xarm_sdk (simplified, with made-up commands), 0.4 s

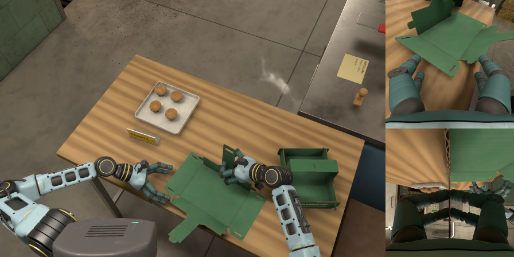R 537 0 88, 10 82 -56, -99 12 0, 0, tips 19 -6 107, 19 6 107, -19 6 107, -19 -6 107. L 401 157 38, 33 -80 -49, -89 -44 13, 104, tips 19 60 131, 19 -60 131, -19 -60 131, -19 60 131. Base. Camera 40 -179 1159, 46 27 -85, 47 -88 -3
right.set_servo_cartesian([537.0, 0.4, 87.8, -179.6, 55.6, -96.6])
right.set_gripper_position(0)
right.move_thumb(18.6, -5.7, 106.9)
right.move_index(18.6, 5.7, 106.8)
right.move_middle(-18.6, 5.6, 106.7)
right.move_ring(-18.6, -5.8, 106.9)
left.set_servo_cartesian([401.4, 157.3, 37.8, 165.5, -59.3, -51.0])
left.set_gripper_position(791)
left.move_thumb(18.5, 60.1, 131.2)
left.move_index(18.6, -60.1, 131.1)
left.move_middle(-18.6, -60.1, 131.1)
left.move_ring(-18.6, 59.8, 131.2)
base.move(0.0, 0.0, 0.0)

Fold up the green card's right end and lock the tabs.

right.set_servo_cartesian([536.8, 1.4, 84.5, -179.8, 55.6, -96.8])
right.move_thumb(18.6, 3.2, 99.9)
right.move_index(18.6, -9.2, 92.8)
right.move_middle(-18.6, -8.4, 93.9)
right.move_ring(-18.6, 9.3, 93.7)
left.set_servo_cartesian([404.0, 144.4, 38.2, 165.5, -59.3, -51.1])
left.set_gripper_position(793)
left.move_thumb(18.5, 59.3, 131.4)
left.move_index(18.6, -60.4, 131.1)
left.move_middle(-18.6, -60.4, 131.1)
left.move_ring(-18.6, 59.6, 131.3)
base.move(-0.1, -0.1, 0.0)
